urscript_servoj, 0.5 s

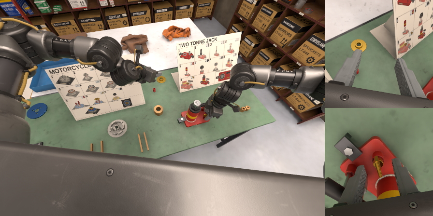R joints 82 35 -107 109 -65 -10 75, 457 -205 62, 0 12 -99, -100 6 1, 42. L joints 90 33 -100 125 -49 -52 -43, 570 95 244, 73 -35 -59, -44 -90 0, 54. Torso joints 739. Base. Camera 117 7 669, 51 5 -86, 11 -99 0
servoj([1.4328, 0.6051, -1.8588, 1.9001, -1.1387, -0.1825, 1.3162]) # right
rq_move(158) # right
servoj([1.5661, 0.5771, -1.7444, 2.1787, -0.8483, -0.9159, -0.7457]) # left
rq_move(130) # left
set_torso([0.739])
set_base([0.000, 0.000, 0.0000])

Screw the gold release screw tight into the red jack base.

servoj([1.4840, 0.5935, -1.9415, 1.9128, -1.0807, -0.1707, 0.4485]) # right
servoj([1.5665, 0.5764, -1.7444, 2.1787, -0.8494, -0.9160, -0.7444]) # left
set_base([0.000, 0.000, 0.0003])
